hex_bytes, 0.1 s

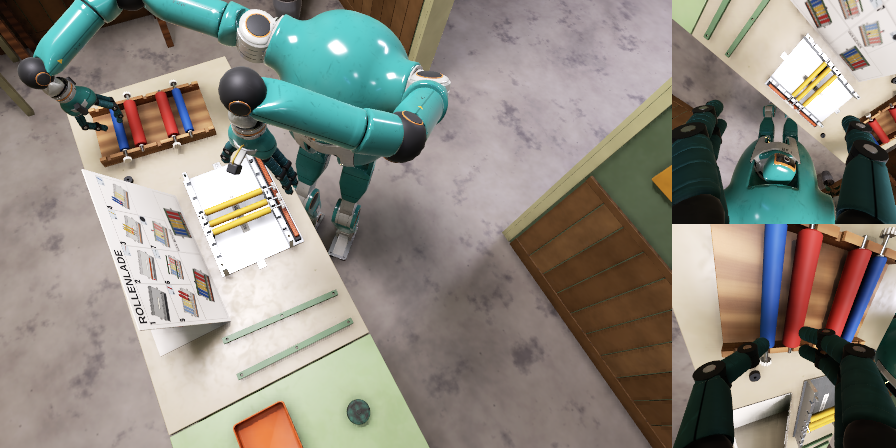R -591 1033 771, 31 94 14, 78 -33 53, 32, tips 0 -25 145, 12 24 146, -12 24 147. L -110 748 450, 0 100 0, -92 0 39, 126, tips 0 75 145, 12 -74 147, -12 -74 147. Base. Camera 1147, 6 91 41, 100 -7 0

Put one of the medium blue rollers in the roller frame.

8937A78697E37F68A2BE7800800800800800800800800800800800800800800800000800800800800800800800800800800800800
